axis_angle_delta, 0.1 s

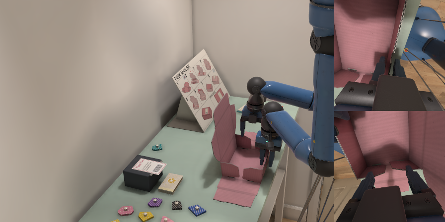R 414 -74 81, 2 0 -100, 97 23 2, 79. L 304 44 49, 4 1 -100, -98 -21 -4, 23. Base. Camera -178 1314 964, 53 -71 -45, -82 -57 -6

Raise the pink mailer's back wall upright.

right position: -0.1 -0.1 -1.0; rotation: -0.31 0.95 -0.02 1.0; gripper: 7.1
left position: 0.1 -0.1 0.3; rotation: 0.00 0.01 1.00 0.5
base: 0.0 0.0 0.0
